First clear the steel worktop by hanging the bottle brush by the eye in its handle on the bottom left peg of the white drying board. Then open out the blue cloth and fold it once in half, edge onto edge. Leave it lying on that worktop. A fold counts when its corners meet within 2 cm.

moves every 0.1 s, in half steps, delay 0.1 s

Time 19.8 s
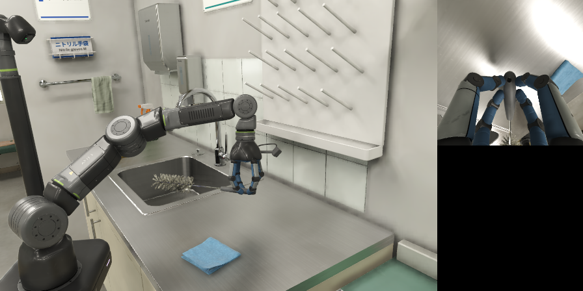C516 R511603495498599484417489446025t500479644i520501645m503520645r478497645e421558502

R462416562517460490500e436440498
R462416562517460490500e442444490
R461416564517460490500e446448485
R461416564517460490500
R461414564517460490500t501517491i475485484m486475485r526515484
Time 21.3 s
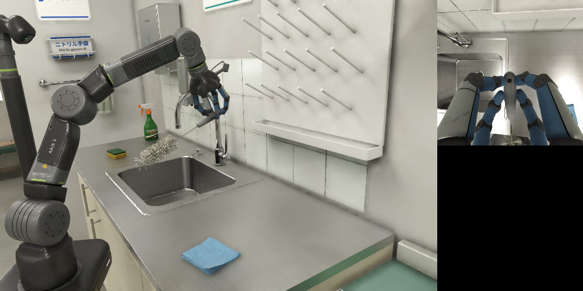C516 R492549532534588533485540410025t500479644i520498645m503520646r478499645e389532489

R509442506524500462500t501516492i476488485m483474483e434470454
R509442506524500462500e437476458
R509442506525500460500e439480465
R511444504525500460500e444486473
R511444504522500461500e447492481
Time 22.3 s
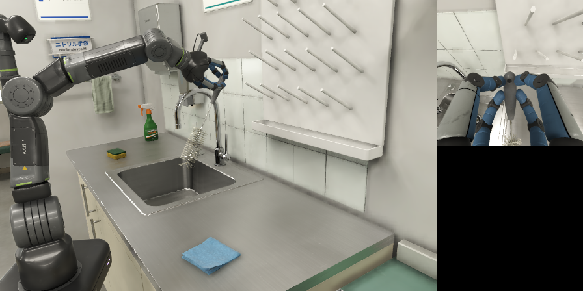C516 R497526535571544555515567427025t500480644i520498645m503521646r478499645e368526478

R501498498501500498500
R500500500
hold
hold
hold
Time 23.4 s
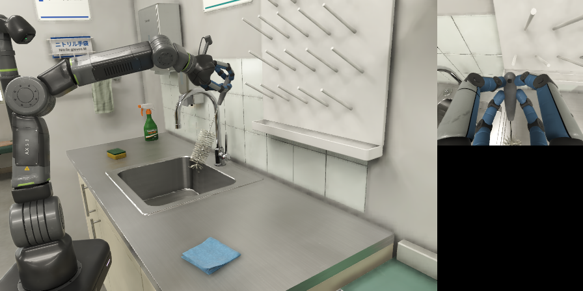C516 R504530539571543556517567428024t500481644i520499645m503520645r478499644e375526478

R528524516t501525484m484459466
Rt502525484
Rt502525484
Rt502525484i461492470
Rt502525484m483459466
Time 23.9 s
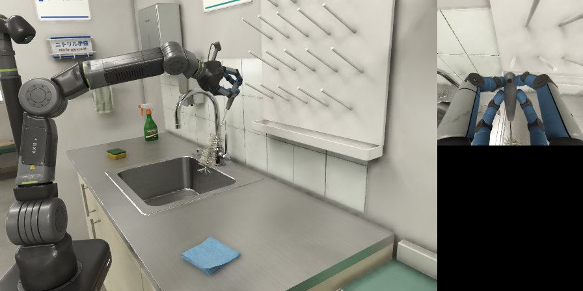C516 R508533541571543557517567428024t500481643i520499645m503521645r478499644e378527482

Rt502524484r541513467
Rt502524485
Rt502524485r541513468
Rt502524485
R502498501t502524485
R507494505500504500500t502524485
R514492512498510499500t502524485m482458465r541514467
R519490516496514500500t502524485
R522490520496514500500t502524485r540514468
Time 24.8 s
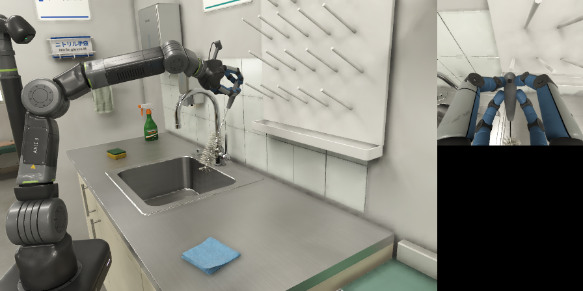C516 R510532543573543553514567427024t500481643i520500645m503521645r478499644e379529486

R516492513496510500500t502524485r540514469
R508498507498506499500t502524486i462492471
Rt502523486r540515469
Rt502523486m482458465
Rt502523486
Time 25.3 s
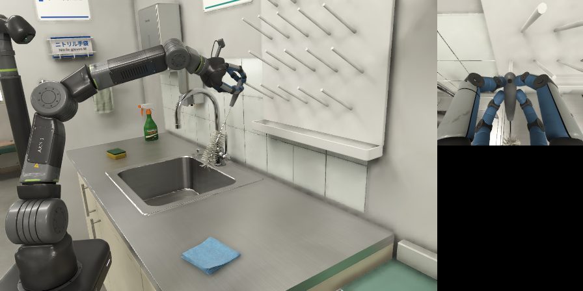C516 R512531544576544549511565425024t500481644i519500645m502521645r478499644e380531491

R500500500t502523486
R501502503t502523486
R503504503t502523486
R505506504t502523486
R507508503t502523486
R507508505t502523486i462492470
R507508505t502523486r540516469
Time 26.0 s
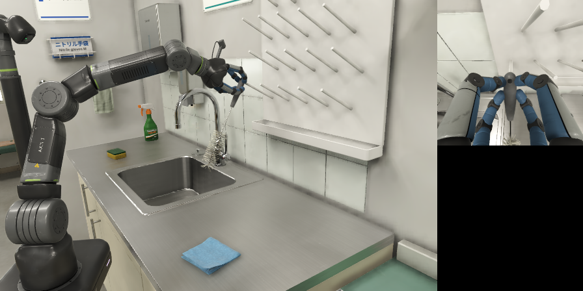C516 R513532545576544549511565425024t500481644i519500645m502521645r478499644e381532492

R500500500t502523487
Rt502523487
Rt502523487
Rt502523486m482458464
Rt502523486
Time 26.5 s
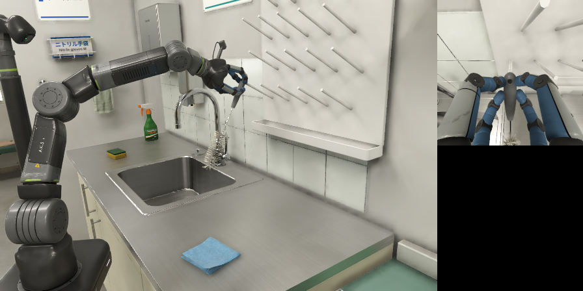C516 R514533545576544549511565425024t500481644i519500645m502521645r478499644e381532492

Rt502523486
R499500502t502523486
R499500504504504506500t502522486
R500500504509508514500t502522486
R501500507516512519500t502522486r540517468
R504500506518512520500t502522487
R506502507521514517500t502522487
R508504507520514515500t502522487
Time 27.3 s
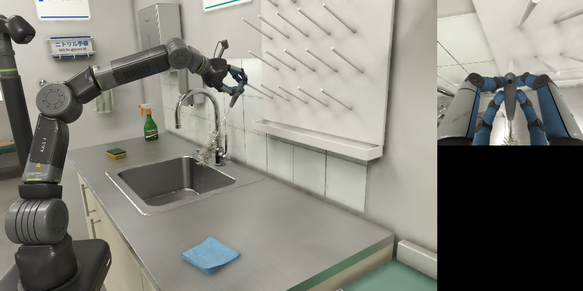C516 R513533545574547548499572431024t500481643i519500644m502521645r478500644e383533495

R508504507515510510500t502521488i462491471
Rt502521487
R507502505503502503500t502521488
Rt502521488
Rt502521488
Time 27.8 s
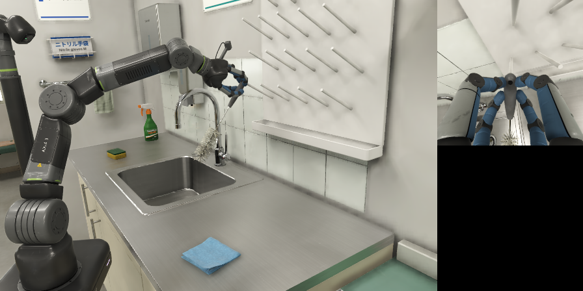C516 R514533546574548548491577437024t500482643i519501644m502522645r478500644e384534496

Rt502521488
R506502500491494496500t502521488
R506504500480486492500t502521488m483457463
R509506499468480487500t502520488
R511506500464478488500t502520488
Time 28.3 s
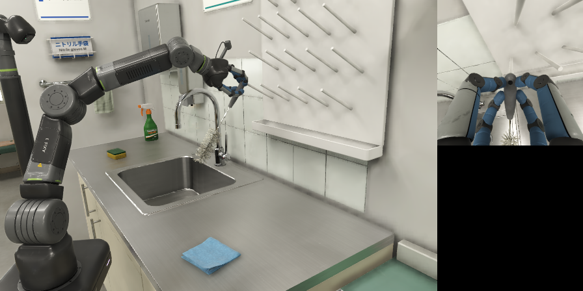C516 R514533546573549548497572430024t500482643i519501644m502521645r478500644e385534496

R511506500463478485500t502520488i463491472
R511506500464478483500t502520488
R511506500464478481500t502520489
R511506500466478482500t502520489
R510506502476484486500t502520489
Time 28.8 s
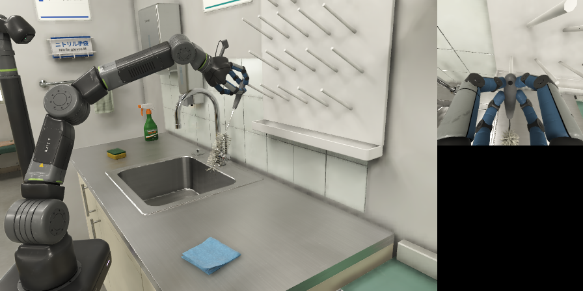C516 R515533545572552546517551415024t500482643i518501644m501522645r477500644e387535495

Rt502520489
Rt502520489r541516468
Rt502520489i464490473
R507506505497500501500t502520489
Rt502520489
Rt502520489
Rt502520489
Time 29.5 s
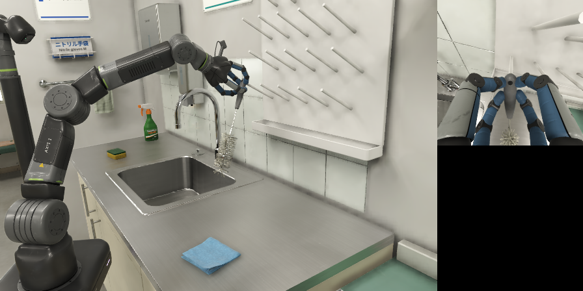C516 R515533544572552546523545414024t500482643i518501644m501521645r477500644e387534495

R508508507506506507500t502520489e508502501
R507508509518512514500t502520489
R506510511527518519500t502520489
R506510511530522521500t502520488i464491474m484456462
R506510511530522521500t502520488
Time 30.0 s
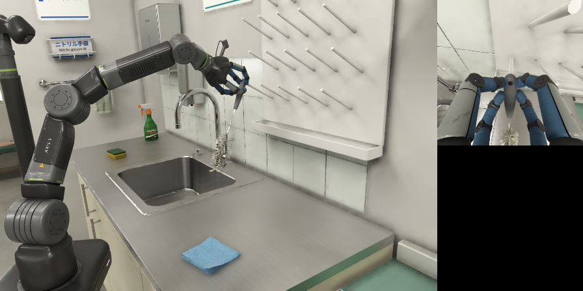C516 R515533545571552547511557419024t500482643i518501643m501521645r477500644e388534495

R506508511532522522500t502520489i465490475
R506508511532522522500t502520489r541516467
R506508511532522523500t502520489
R506508511523516518500t502520489
Rt502520489
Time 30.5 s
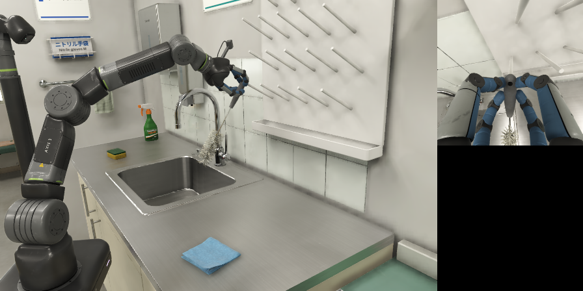C516 R514533546571552548490575434023t500482643i518501643m502521645r477500644e387535497

Rt502520489
Rt502520489
Rt502520489
Rt502520489i465490476
R509508506492496499500t502520489
R509508504481488493500t502520489r541515467
R510508502474484490500t502520489
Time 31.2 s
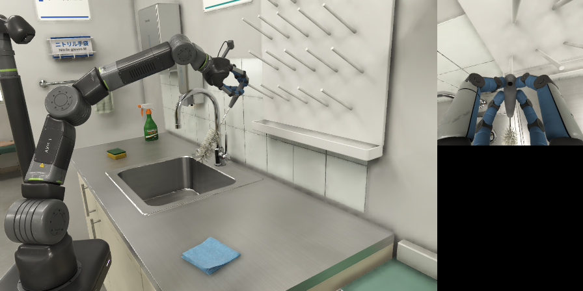C516 R514533546571552548491573432023t500482643i518501643m502521645r477500644e388535497

R510508502471480486500t502520489
R511508500468480487500t502520489
R511510500467480487500t502519489r542517466
R509510499467482485500t502519489i467488477m487457462
R509510499468482483500t502520489i468487477r542519466e510500497
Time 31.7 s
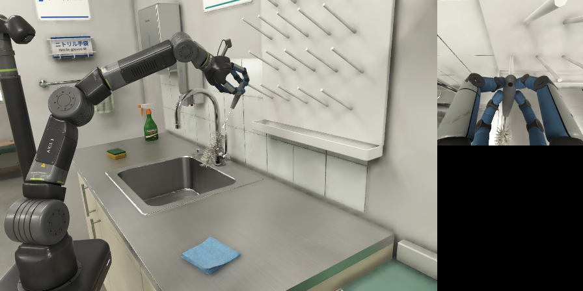C516 R515533546570555546509557418023t500482643i516503643m498521645r477497644e390536497

R509510499468480483500t502520489m488457462
R510508497468480483500t502520489i468486478
R510508497468480483500t502520489m489457462
R510508497468482483500t502520489
R509508499475486488500t502520488i469485478
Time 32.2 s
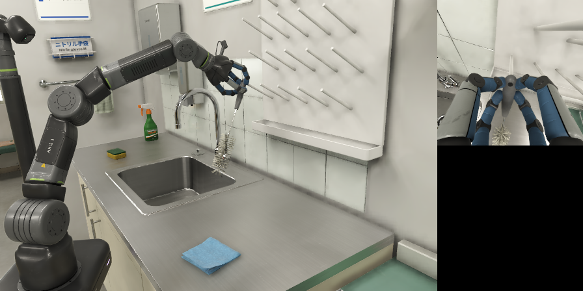C516 R516533545571555544527536411023t500482644i516503643m498520645r477496644e390535495

Rt502521488m490456461
Rt502521488m490456460
Rt501521488i469484478
Rt501521488i469484479m491456461
Rt501521488i470483479
R506510502504504506500
R505510504513512512500
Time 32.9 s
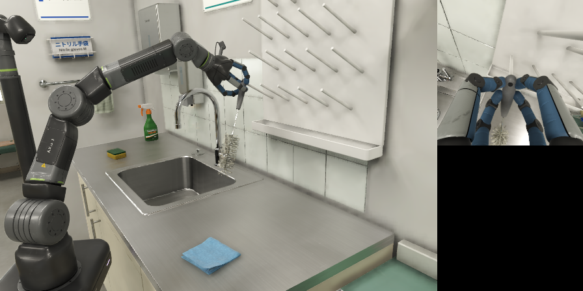C516 R516533545571555544531532410023t500481644i516503643m497520645r477495644e390535495

R504510506521516517500
R503510508525520519500t501521487i470482479m491457462
R503510508527520519500
R504510510529520520500
R504510510529520520500
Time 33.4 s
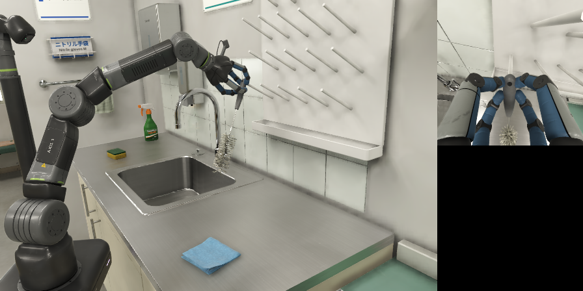C516 R515534545570555545514550415023t500481644i518500643m502520645r478499644e390536496

R504508512529520520500t501522487
R504508512529520520500
R504508512530520521500t501522487i468485479m485457461
R504506512530520521500t501522487r541516466e509502499
R504506512530518521500t501522488m483457461e509502499
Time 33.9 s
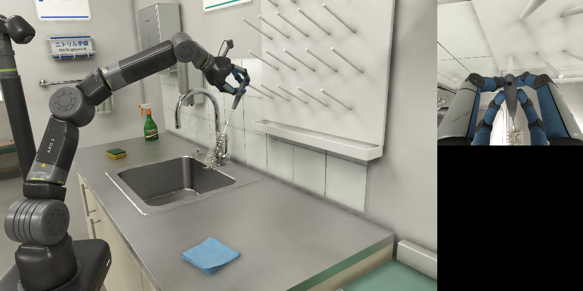C516 R515534546570555546495568427023t500481644i519499644m505520645r479500644e390536497

R504504510530518521500t501522487i467487478r541514464e511504500
R506504511530518521500t501521487r539515467e509506506
R506504511522514515500t501521487e509506506
R505504509513508510500t501521487r540514466
Rt502521488i466488478r539514467
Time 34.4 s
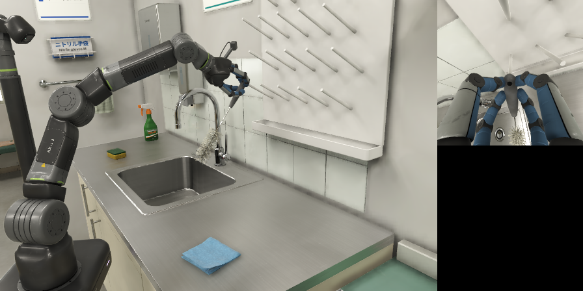C516 R514534547569554548479578442023t500482643i520499644m506520645r480501644e390536497

Rt502521488r540513466
Rt502521488
Rt502521488i466489478
R507506505493494497500t502521488m480457462
R509506504481488493500t502521488
R510506502473482487500t502521488i466490478r539513467
R510506502470480484500t502521488r539514468
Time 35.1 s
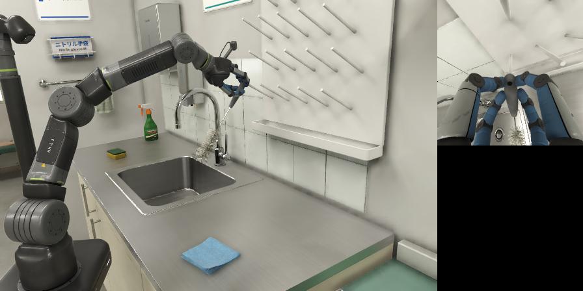C516 R515534547569555547484576437023t500482643i519499644m505520645r480501644e390536497

R510508502468478483500t502521488
R511508500466478482500t502521488
R511508500466478482500t502521488i467487478r540518467
R511508500466478482500t502521488i468485479
R511508500466478482500t502521488m488457462r541520466
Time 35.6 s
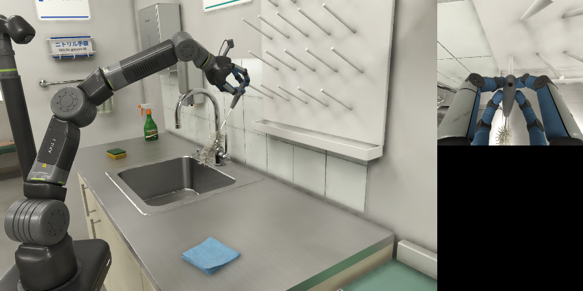C516 R515534546569556545503560420023t500482644i517502643m499520645r477496644e391537497

R509508499464478481500t502521488i470484479
R510508497465478480500t502521488i470483479m491457461
R510508497465478480500t502521488i471482480m492456461e504498495
R510508497465478480500t501522487i472481480m493457461
R510508497464478481500t501522487i472479480m494457462
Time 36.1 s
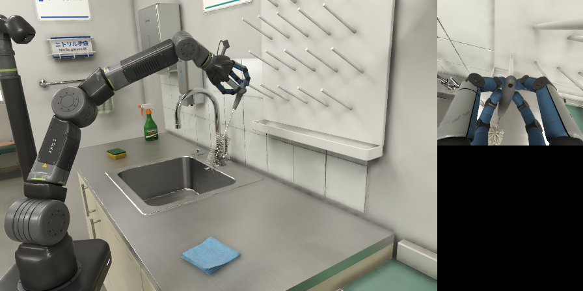C516 R516533545571556543524539411022t500481644i514504643m494519644r478491643e392536496

R508506497464480481500
R508506497464480481500t501523486i474478480m497459463
R506508496473486487500
R504510495481492493500t501524486m503460464r536532470
R504512495t501524485m506460464r527534478
